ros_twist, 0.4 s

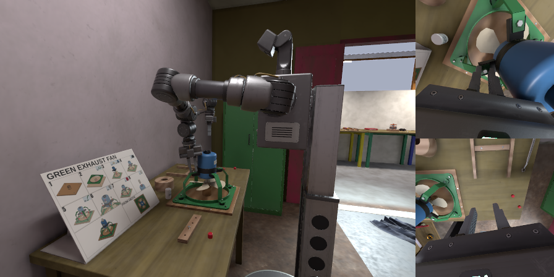R 495 -300 302, 0 0 -100, 27 -96 0, 36. L 452 62 162, -11 -10 -99, -89 -42 14, 16. Base. Camera 51 950 459, 34 -93 -14, -94 -34 0

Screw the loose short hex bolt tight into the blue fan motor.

right_twist: {linear: {x: 0.000, y: 0.000, z: 0.000}, angular: {x: 0.00, y: 0.00, z: 0.00}}
right_gripper: {position: 0.036}
left_twist: {linear: {x: 0.000, y: 0.000, z: -0.009}, angular: {x: 0.04, y: 0.06, z: 0.49}}
left_gripper: {position: 0.016}
cmd_vel: {linear: {x: 0.000, y: 0.000}, angular: {z: 0.000}}
